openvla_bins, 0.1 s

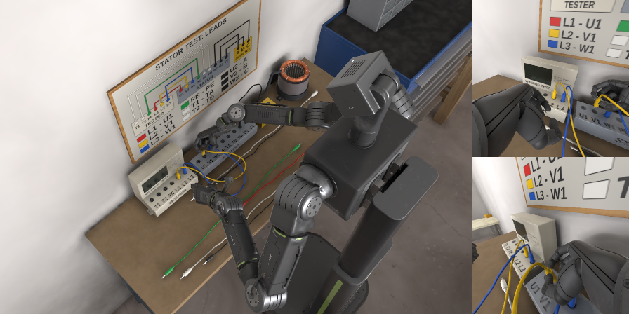R -120 -11 1711, -18 96 22, -97 -21 13, 1, tips 13 30 90, 18 47 92, 6 38 52, -9 36 47, -18 35 43. L -107 96 1619, 6 -24 97, 100 7 -4, 8, tips 15 -25 90, 15 -54 91, 6 -36 62, -8 -33 56, -18 -33 50. Base. Camera 2383, 1 -53 -85

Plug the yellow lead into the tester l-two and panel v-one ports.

128 130 131 128 128 128 0 128 128 128 128 128 128 128 128 128 128 128 128 128 128 128 128 128 128 128 128 128 27 128 128 128 128 128 128 128 128 128 128 128 128 128 128 128 128 128 128
